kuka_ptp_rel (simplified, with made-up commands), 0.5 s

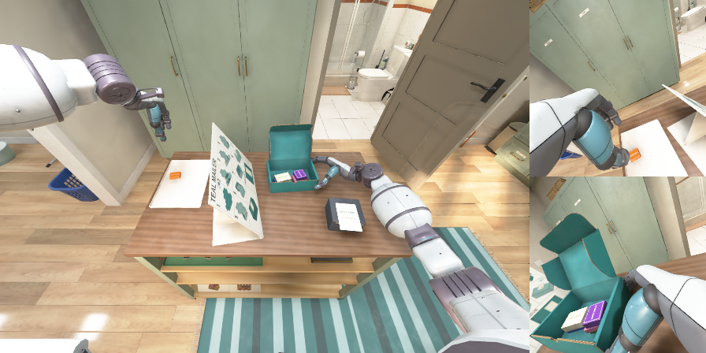R joints 32 35 -24 73 101 -49 -1, 740 -228 886, -7 86 -50, 100 8 -1, 119, tips 21 -21 147, 30 142 146, 6 141 148. L joints 117 64 -116 107 62 -59 64, 710 371 1150, 2 0 -100, -98 -18 -2, 51, tips 22 -22 154, 30 -93 155, 6 -94 155. Torso joints 567. Base. Head 0 47. Camera 109 0 1546, 68 0 -73, 0 -100 0

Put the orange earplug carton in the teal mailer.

R: PTP_REL {A1 0.01, A2 0.04, A3 0.01, A4 0.11, A5 -0.02, A6 0.03, A7 0.06}
L: PTP_REL {A1 -7.82, A2 -0.79, A3 -3.13, A4 -8.64, A5 -4.21, A6 12.10, A7 -1.54}
L: GRIP(50.9)
